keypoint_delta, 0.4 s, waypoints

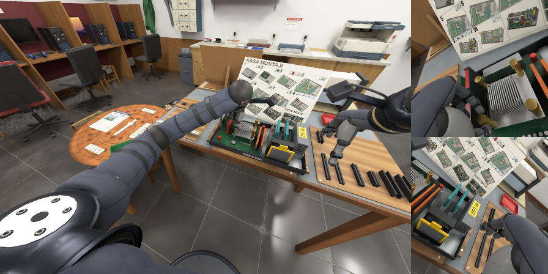R 332 266 254, 0 100 0, 44 0 90, 96, tips 15 -12 123, 21 106 124, 4 106 125, -13 107 122, -28 104 102. L 134 372 479, 0 100 0, -17 0 -98, 9, tips 16 -30 124, 16 -64 125, 7 -45 69, -10 -40 63, -22 -40 56. Base. Camera 1262, 0 68 73, 100 0 0

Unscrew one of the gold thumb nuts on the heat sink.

Rt500500500 L500500500501500509498500492t489490500i511510499m500500499r500500500l500500499 B500500500
